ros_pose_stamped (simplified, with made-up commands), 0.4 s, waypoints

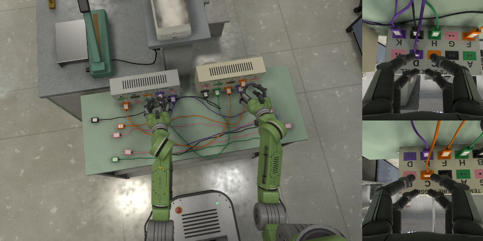R 628 -268 985, 84 -3 -54, 3 100 0, 29, tips 18 -22 146, 18 23 146, -18 18 146, -18 -17 146. L 635 133 985, 84 0 -54, 0 100 0, 27, tips 19 21 146, 18 -22 147, -18 -15 146, -18 13 147. Base. Camera 280 91 2014, 25 -4 -97, -17 -99 0
right_pose: {position: {x: 0.6278, y: -0.2680, z: 0.9852}, orientation: {x: 0.012, y: 0.876, z: -0.009, w: 0.481}}
right_gripper: {position: 0.0290}
right_thumb: {thumb_x: 0.0184, thumb_y: -0.0219, thumb_z: 0.1462}
right_index: {index_x: 0.0184, index_y: 0.0231, index_z: 0.1463}
right_middle: {middle_x: -0.0184, middle_y: 0.0178, middle_z: 0.1462}
right_ring: {ring_x: -0.0184, ring_y: -0.0165, ring_z: 0.1464}
left_pose: {position: {x: 0.6351, y: 0.1334, z: 0.9847}, orientation: {x: -0.001, y: 0.877, z: 0.001, w: 0.480}}
left_gripper: {position: 0.0274}
left_thumb: {thumb_x: 0.0191, thumb_y: 0.0214, thumb_z: 0.1460}
left_index: {index_x: 0.0184, index_y: -0.0220, index_z: 0.1465}
left_middle: {middle_x: -0.0184, middle_y: -0.0153, middle_z: 0.1461}
left_ring: {ring_x: -0.0184, ring_y: 0.0132, ring_z: 0.1466}
base: {forward: 0.0000, left: 0.0000, turn_left: 0.000}

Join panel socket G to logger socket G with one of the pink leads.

right_pose: {position: {x: 0.5713, y: -0.3503, z: 0.9653}, orientation: {x: 0.014, y: 0.964, z: -0.003, w: 0.267}}
right_gripper: {position: 0.0243}
right_thumb: {thumb_x: 0.0182, thumb_y: -0.0200, thumb_z: 0.1462}
right_index: {index_x: 0.0184, index_y: 0.0209, index_z: 0.1463}
right_middle: {middle_x: -0.0184, middle_y: 0.0204, middle_z: 0.1462}
right_ring: {ring_x: -0.0184, ring_y: -0.0196, ring_z: 0.1464}
left_pose: {position: {x: 0.6160, y: 0.2564, z: 0.9682}, orientation: {x: 0.017, y: 0.958, z: -0.003, w: 0.285}}
left_gripper: {position: 0.0246}
left_thumb: {thumb_x: 0.0186, thumb_y: 0.0206, thumb_z: 0.1463}
left_index: {index_x: 0.0184, index_y: -0.0209, index_z: 0.1469}
left_middle: {middle_x: -0.0184, middle_y: -0.0193, middle_z: 0.1464}
left_ring: {ring_x: -0.0184, ring_y: 0.0196, ring_z: 0.1469}
base: {forward: 0.0001, left: 0.0000, turn_left: 0.000}
